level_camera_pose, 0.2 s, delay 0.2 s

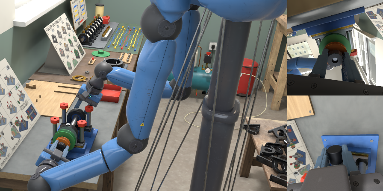R -205 756 1440, -42 91 3, 90 42 -7, 31. L -230 759 1167, 8 0 100, -90 -42 8, 32. Base. Camera 832, 4 41 91, 100 -9 0
R449689610458591503590542493031 L443690542508500600410458508032 B500500500

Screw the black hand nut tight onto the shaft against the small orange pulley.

R449689610458591503590542493000 L442689542508500600420440506043
